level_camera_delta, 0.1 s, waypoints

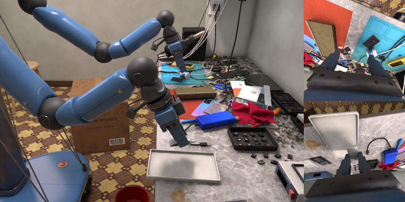R 83 402 540, 47 88 2, -3 0 100, 25. L 134 377 1056, 35 94 -1, -9 4 100, 85. Camera 474, 0 47 88, 100 0 0

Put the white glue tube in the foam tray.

R496507480500512501498 L500500500500501500500
